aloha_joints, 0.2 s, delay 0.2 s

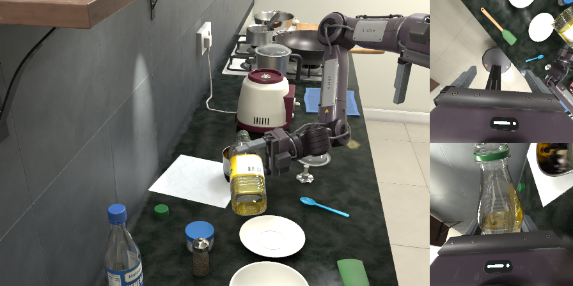R joints -9 84 -55 116 66 -25 147, 471 -436 1035, 96 -23 -12, -14 -5 -99, 73. L joints 161 2 -119 100 -46 65 -165, 373 -50 1304, 0 0 -100, 0 -100 0, 110. Torso joints 829. Camera 1090 353 1635, -50 -73 -48, -83 56 0
[2.809, 0.040, -2.085, 1.744, -0.811, 1.139, -2.876, 1.00, -0.153, 1.474, -0.961, 2.019, 1.159, -0.444, 2.565, 0.67, 0.829]

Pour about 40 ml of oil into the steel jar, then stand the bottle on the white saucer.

[2.809, 0.041, -2.085, 1.744, -0.811, 1.138, -2.875, 1.00, -0.153, 1.474, -0.962, 2.019, 1.163, -0.441, 2.569, 0.62, 0.829]
